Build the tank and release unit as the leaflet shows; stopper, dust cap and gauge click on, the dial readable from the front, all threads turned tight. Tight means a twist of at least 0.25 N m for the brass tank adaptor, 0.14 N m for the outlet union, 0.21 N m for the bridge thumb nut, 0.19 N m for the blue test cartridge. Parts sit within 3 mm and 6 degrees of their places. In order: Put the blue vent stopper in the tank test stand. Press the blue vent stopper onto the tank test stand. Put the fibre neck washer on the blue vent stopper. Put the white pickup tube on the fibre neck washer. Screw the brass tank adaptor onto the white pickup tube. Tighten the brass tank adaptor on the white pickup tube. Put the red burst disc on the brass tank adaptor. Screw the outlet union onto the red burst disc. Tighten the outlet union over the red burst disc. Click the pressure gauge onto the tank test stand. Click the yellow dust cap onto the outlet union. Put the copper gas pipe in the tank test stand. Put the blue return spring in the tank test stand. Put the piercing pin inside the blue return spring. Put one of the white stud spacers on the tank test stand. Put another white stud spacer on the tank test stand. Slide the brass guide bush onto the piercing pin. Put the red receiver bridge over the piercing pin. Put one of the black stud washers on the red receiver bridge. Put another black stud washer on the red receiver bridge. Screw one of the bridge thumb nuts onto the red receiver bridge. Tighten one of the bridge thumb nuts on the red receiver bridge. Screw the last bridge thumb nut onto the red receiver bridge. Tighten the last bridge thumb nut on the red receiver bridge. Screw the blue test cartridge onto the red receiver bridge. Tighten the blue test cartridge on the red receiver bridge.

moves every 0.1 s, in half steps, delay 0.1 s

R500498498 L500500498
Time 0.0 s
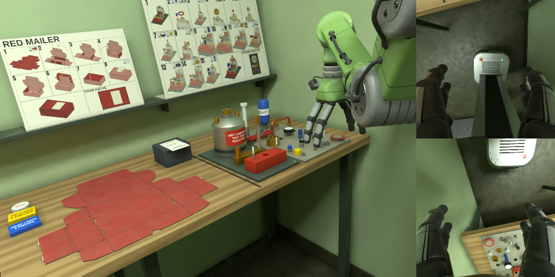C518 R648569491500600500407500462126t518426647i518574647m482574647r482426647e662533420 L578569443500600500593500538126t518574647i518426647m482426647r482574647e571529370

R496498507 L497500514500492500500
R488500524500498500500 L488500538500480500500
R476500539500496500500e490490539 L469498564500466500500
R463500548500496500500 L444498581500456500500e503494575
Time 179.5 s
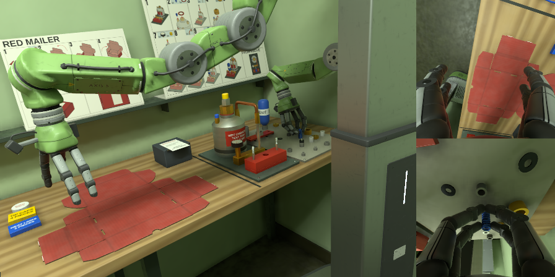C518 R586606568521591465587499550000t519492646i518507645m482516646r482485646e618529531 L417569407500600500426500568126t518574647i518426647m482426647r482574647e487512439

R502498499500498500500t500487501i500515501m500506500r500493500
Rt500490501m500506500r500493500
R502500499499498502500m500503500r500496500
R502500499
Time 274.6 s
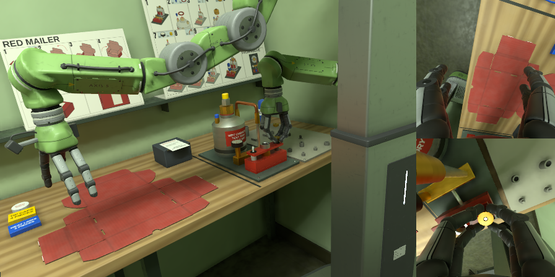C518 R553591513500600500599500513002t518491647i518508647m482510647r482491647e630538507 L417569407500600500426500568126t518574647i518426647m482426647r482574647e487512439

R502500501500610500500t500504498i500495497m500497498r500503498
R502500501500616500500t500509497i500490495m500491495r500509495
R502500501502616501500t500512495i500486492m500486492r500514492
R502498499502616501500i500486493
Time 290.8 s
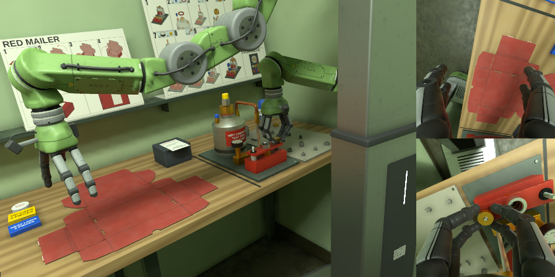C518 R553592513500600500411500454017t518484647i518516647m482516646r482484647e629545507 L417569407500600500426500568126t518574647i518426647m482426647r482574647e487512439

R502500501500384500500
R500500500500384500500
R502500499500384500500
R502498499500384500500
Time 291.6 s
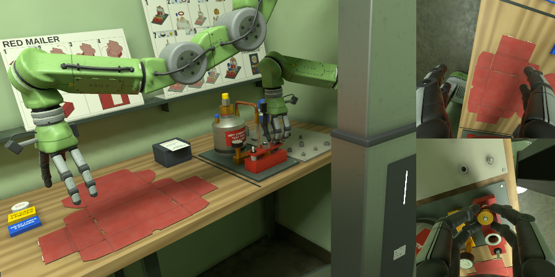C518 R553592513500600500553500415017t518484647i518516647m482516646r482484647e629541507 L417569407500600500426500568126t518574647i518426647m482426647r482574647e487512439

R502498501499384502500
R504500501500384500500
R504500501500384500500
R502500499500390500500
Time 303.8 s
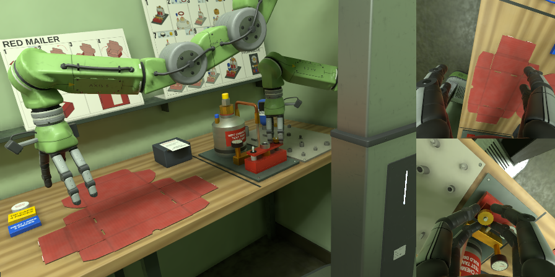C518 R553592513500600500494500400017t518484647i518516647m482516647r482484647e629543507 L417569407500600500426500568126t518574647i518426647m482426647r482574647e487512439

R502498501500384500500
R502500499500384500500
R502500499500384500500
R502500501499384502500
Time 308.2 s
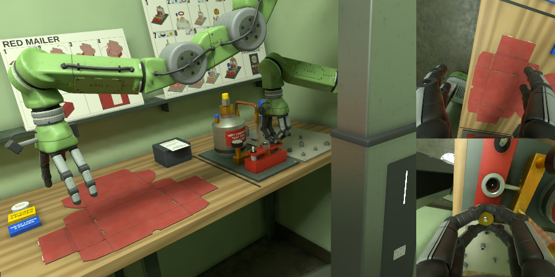C518 R553593513500600500429500571000t519495646i518506645m482506646r482495645e629546507 L417569407500600500426500568126t518574647i518426647m482426647r482574647e487512439

hold
R502498499500498500500i500488494
R502498499500496500500t499505497i500493496m500492496r500507496
R502498499500494500500t499496499i500502499m500502499r500497499
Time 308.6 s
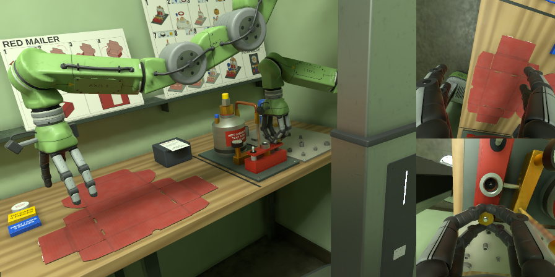C518 R553593513500600500429500570000t519495646i518506645m482506646r482495645e629546507 L417569407500600500426500568126t518574647i518426647m482426647r482574647e487512439

R502498499500488500500t499490500i500509501m500509501r500490501
R502496499499456502500t499490501i500510502m500509501r500489502
R502498501499418502500t500492501i500510502m500509501r500490502
R502500501500398500500t500497501i500504501m500504501r500496501
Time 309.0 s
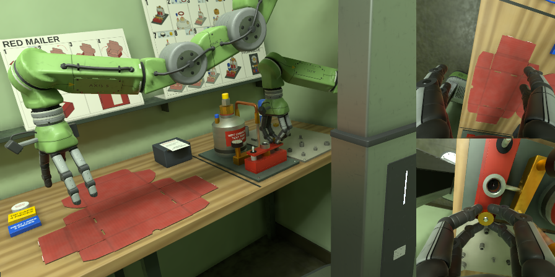C518 R553592513500600500415500553013t518485646i518514646m482514646r482485646e629546507 L417569407500600500426500568126t518574647i518426647m482426647r482574647e487512439

R502500501500394500500i500501500m500501500r500499500
R502500499500392500500t500501500i500499500m500499500r500501500
R502500501500392500500
R502500501500394500500
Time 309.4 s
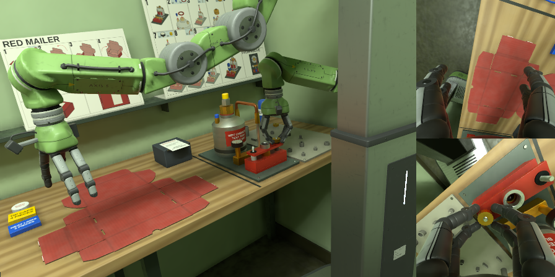C518 R553592512500600500402500481017t518484647i518517647m482517647r482483647e629545507 L417569407500600500426500568126t518574647i518426647m482426647r482574647e487512439

R502500501500400500500
R502498501500434500500
hold
hold
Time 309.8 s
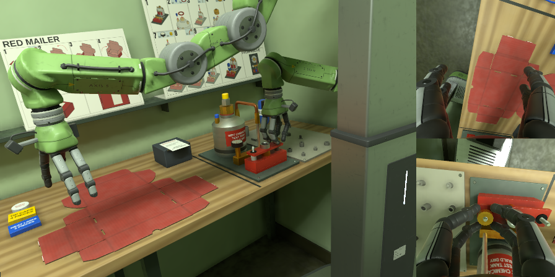C518 R553592513500600500428500430016t518484647i518516647m482516647r482484647e629544507 L417569407500600500426500568126t518574647i518426647m482426647r482574647e487512439

hold
Rt500505500i500494500m500495500r500505500
R502500499500504500500
Rt500505500i500494500m500495500r500505500
R502500501501504502500t500505500i500494500m500495500r500505500
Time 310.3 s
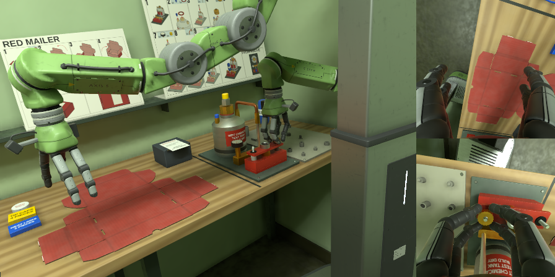C518 R553592512501600500427500432007t518488647i518512647m482512647r482488647e629545507 L417569407500600500426500568126t518574647i518426647m482426647r482574647e487512439

R502498501501504502500t500505500i500494500m500495500r500501500
R502498501500504500500t500506500i500494500m500494500
Rt500503498i500495497m500495497r500505497
R502500501500512500500t500506496i500490494m500490494r500512495
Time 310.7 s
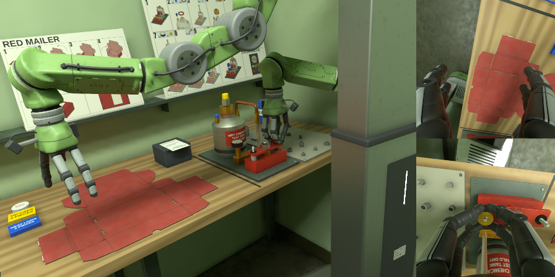C518 R553592513500600500425500433000t519493648i518507648m482509648r482489647e629545507 L417569407500600500426500568126t518574647i518426647m482426647r482574647e487512439

R502500501500552500500t500512494i500482491m500482491r500519492
R502498501500594500500m500484493
R502498501500616500500t499508497i500487495m500487495r500513495
R502498499500622500500i500487493m500486494r500514494
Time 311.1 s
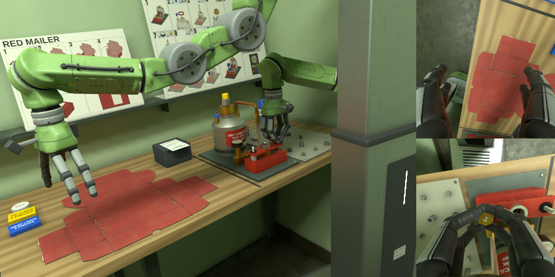C518 R553592513500600500404500472000t519496646i518504646m482506646r482494645e629545507 L417569407500600500426500568126t518574647i518426647m482426647r482574647e487512439

R502498499500624500500
R502500499500616500500
R502500499500576500500t499510495i500486493m500485493
hold
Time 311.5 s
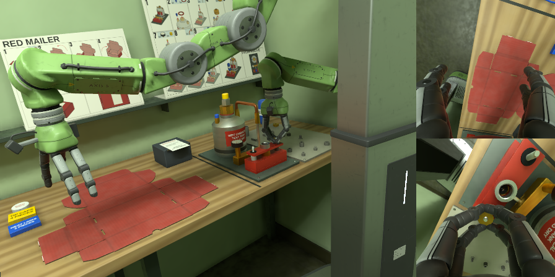C518 R553592513500600500414500551000t519494647i518503646m482507647r482496645e629546507 L417569407500600500426500568126t518574647i518426647m482426647r482574647e487512439

hold
hold
Rt500509496i500489494m500487494r500510495
R502498499500498500500t500498498i500501497m500499497r500498498
R502498499500496500500t500487500i500515500m500512500r500485501
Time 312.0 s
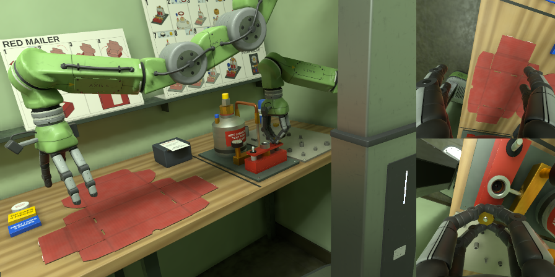C518 R553592513500600500417500555000t519493647i518504646m482508647r482496645e629546507 L417569407500600500426500568126t518574647i518426647m482426647r482574647e487512439

R502498501499490502500t499483500i500520500m500516500r500480501
R503492505499462502500i500520502m500517501r500480502
R505488512500432500500i500511501m500509501r500489501
R502490515500414500500i500503500m500503500r500497500
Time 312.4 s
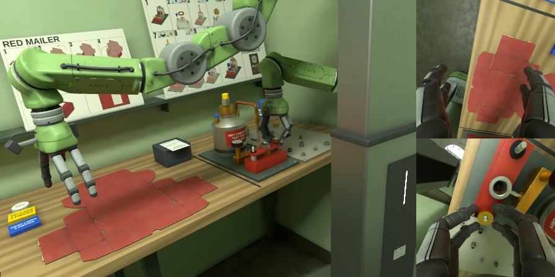C518 R553591513500600500408500539032t518476646i518524646m482524646r482476646e629546507 L417569407500600500426500568126t518574647i518426647m482426647r482574647e487512439

R500496515500410500500
R494506515502410501500i500499500r500501500
R490512512502418501500
R492510506500446500500
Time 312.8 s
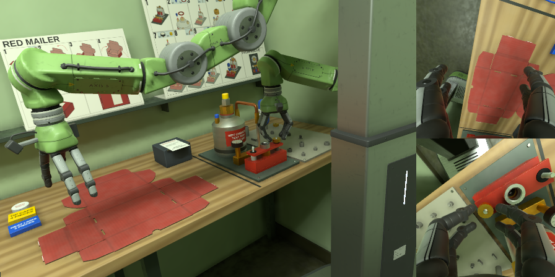C518 R553592516500600500403500477034t518475646i518525646m482525646r482475646e627545508 L417569407500600500426500568126t518574647i518426647m482426647r482574647e487512439

R498502501
hold
hold
Rt500502500i500497500m500498500r500503500
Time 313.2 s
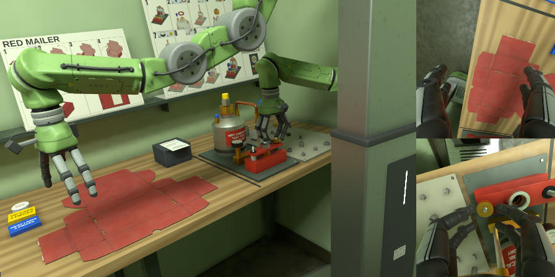C518 R552592517500600500408500462033t518475646i518525647m482525646r482475647e627545508 L417569407500600500426500568126t518574647i518426647m482426647r482574647e487512439

Rt500508500i500492500m500492500r500508500
R502500501500502500500t500512500i500488500m500488500r500512500
Rt500509500i500489500m500488500r500511500
R502500501500502500500t500512495i500482493m500485494r500515494
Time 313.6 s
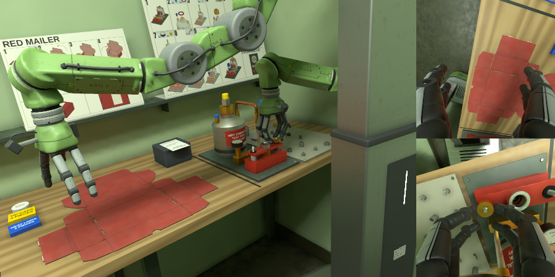C518 R552592517500600500407500462024t518480648i518520648m482514647r482486647e627545508 L417569407500600500426500568126t518574647i518426647m482426647r482574647e487512439

R502500501500502500500t500525486i500465479m500472482r500529482
R502500501500504500500t500533479i500454467m500466473r500535472
Rm500471478r500530477
Rt500535480i500453468m500469479r500532478
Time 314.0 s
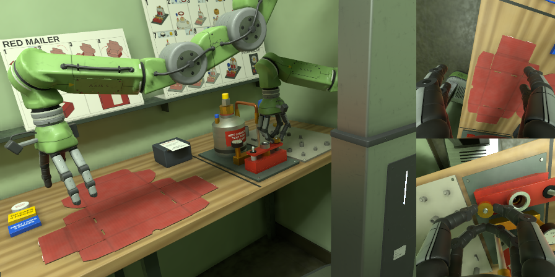C518 R552593516501600500407500464020t518482646i518518646m482505641r482495641e627545508 L417569407500600500426500568126t518574647i518426647m482426647r482574647e487512439

R499498502501502502500m500469479
R499498502502504501500
R499496502500504500500
R499498504500506500500
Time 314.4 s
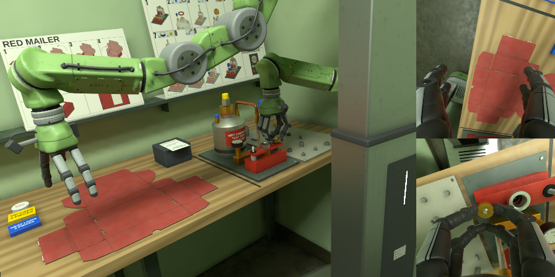C518 R552593516500600500406500466020t518482646i518518646m482505641r482496642e627545508 L417569407500600500426500568126t518574647i518426647m482426647r482574647e487512439

R501498504500518500500
R503496503500532500500
R505498504499542502500
R507498506501546502500
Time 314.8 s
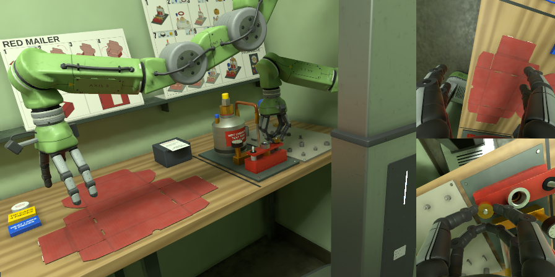C518 R553593516500600500401500483020t517482646i518518646m482505641r482496642e628545508 L417569407500600500426500568126t518574647i518426647m482426647r482574647e487512439

R505498506502538501500
R503498505500526500500
R502498507500518500500
R501500502500496500500
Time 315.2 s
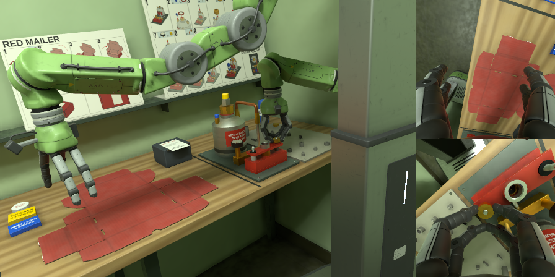C518 R554593516500600499400500503020t517482646i518518646m482505641r482496642e629546507 L417569406500600500426500568126t518574647i518426647m482426647r482574647e487512439

hold
hold
hold
hold
R502500501500500500500
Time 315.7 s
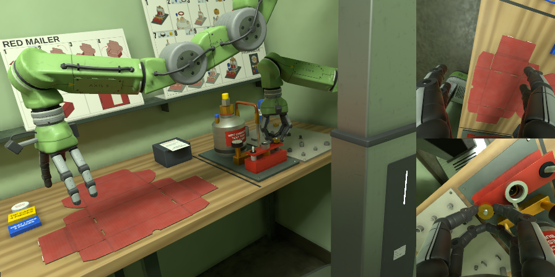C518 R553593516500600500400500498019t517483646i518518646m482505641r482496642e629546507 L417569407500600500426500568126t518574647i518426647m482426647r482574647e487512439

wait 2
Rt501534481i499453467m500468477r500532477
R502500501500500500500
hold
Rm500469477r500531477
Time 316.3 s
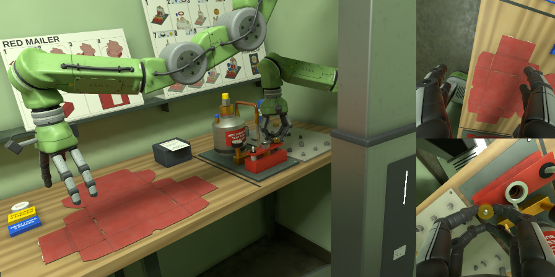C518 R553593516500600499400500497019t518483646i518518646m482505641r482496641e629546507 L417569407500600500426500568126t518574647i518426647m482426647r482574647e487512439

Rm500470477r500530477
Rt501531483i500456471m500473480r500527479
Rt500515494i500477490m500488492r500512492
R501500502502502501500t500499500i500499500m500503500r500497500
Ri500501500m500505501r500495501
Rt500499500i500501500m500505501r500495501
R502500501t500499500i500501500
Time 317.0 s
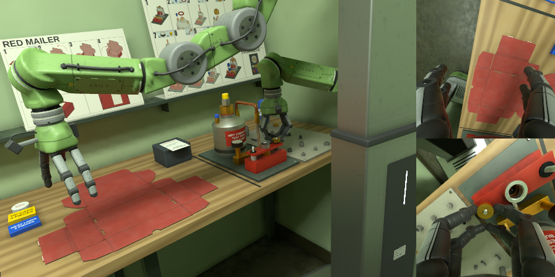C518 R553593516500600500400500498024t518480646i518520647m482509641r482492642e629546507 L417569407500600500426500568126t518574647i518426647m482426647r482574647e487512439

Rt500497499i500503499m500503500r500497500
R502498501500498500500t500494500i500505500m500511503r500489503
Rm500512504r500487504
Rt500499500i500502500m500511503r500489503
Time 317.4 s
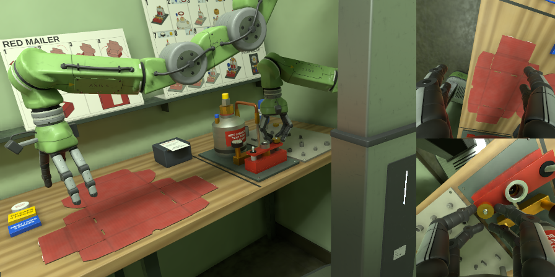C518 R553592516500600500400500497033t518476646i518524646m482516644r482484644e628545507 L417569407500600500426500568126t518574647i518426647m482426647r482574647e487512439

Rt500501501m500506502r500494502
Rr500497501
hold
hold
R507480504t501499500m500501500r500499500
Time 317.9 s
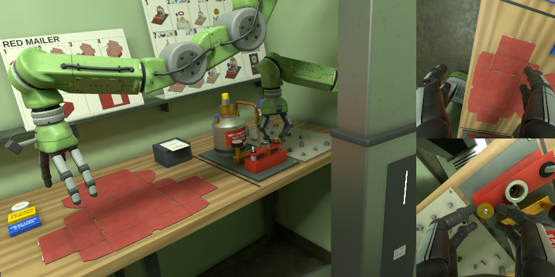C518 R553592516500600500400500497033t518476647i518525646m482524646r482476646e628545507 L417569407500600500426500568126t518574647i518426647m482426647r482574647e487512439

R515462513t501498500i500501500
R536466540500502500500m500501500r500499500
R557488567500504500500r500499500
R572506590500510500500
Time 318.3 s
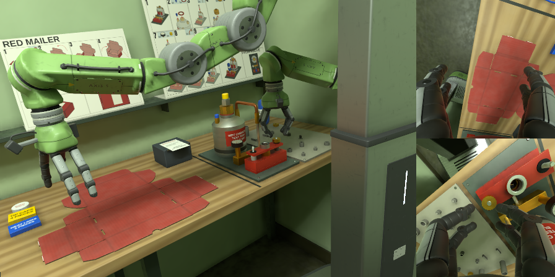C518 R558587522500600500400500498036t519474647i518526646m482525646r482475647e633545507 L417569407500600500426500568126t518574647i518426647m482426647r482574647e487512439

R574514603500514500500
R571518613501518498500
R566520617501518498500
R559520619502520499500
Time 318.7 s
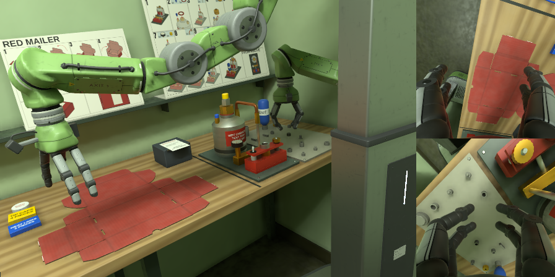C518 R572590543499600499400500508036t519474647i518526646m482525646r482474647e637545506 L418569407500600500426500568126t518574647i518426647m482426647r482574647e487512439

R554520622502522499500
R549520625502522499500
R544520628502522499500
R535518629502520499500
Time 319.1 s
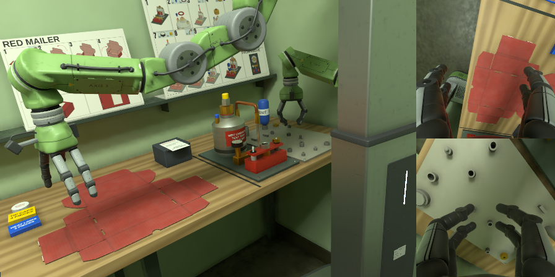C518 R582594568499600499402500522036t519474647i518526646m482525646r482474647e631545513 L417569407500600500426500568126t518574647i518426647m482426647r482574647e487512439

R526516631502520499500
R516514632502518499500
R503514632502516499500
R486512631502512501500
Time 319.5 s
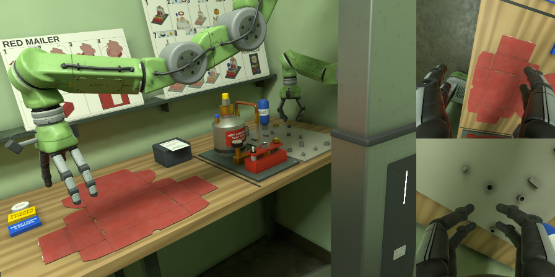C518 R586597594500600498406501535036t519474647i518526646m482525646r482474647e623542531 L417569407500600500426500568126t518574647i518426647m482426647r482574647e487512439

R472512625
R456512602504500501500
R449514573504494501500
R462520539504492501500
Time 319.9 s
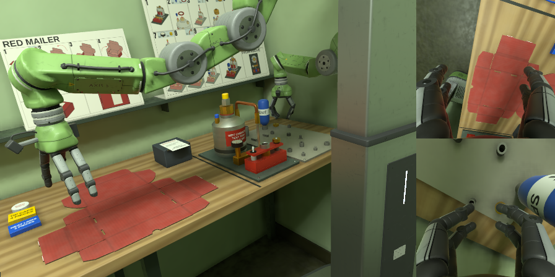C518 R579601617500600498407501538036t519474647i518526646m482525646r482474647e613531551 L417569407500600500426500568126t518574647i518426647m482426647r482574647e487512439

R478524517504494501500
R491520502
hold
hold
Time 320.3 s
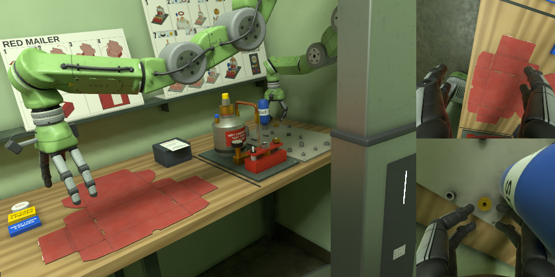C518 R575605621500600499406501534036t519474647i518526646m482525646r482474647e611529554 L417569407500600500426500568126t518574647i518426647m482426647r482574647e487512439

hold
R504500499
R506502500
R506514500
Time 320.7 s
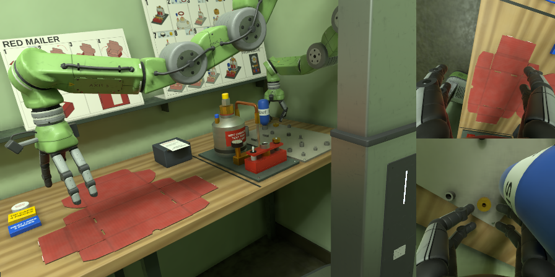C518 R575605621500600500406500534036t519474647i518526646m482525646r482474647e611529554 L417569407500600500426500568126t518574647i518426647m482426647r482574647e487512439

R504528499
R502528499
R502516499
R502506499
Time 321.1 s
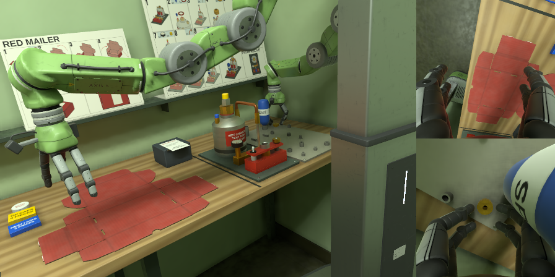C518 R575610621500600499406500534036t519474647i518526646m482525646r482474647e610528555 L417569407500600500426500568126t518574647i518426647m482426647r482574647e487512439

hold
hold
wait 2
R501500498502498501500t500504500i500498500m500498500r500503500
Rt500509500i500492500m500492500r500508500
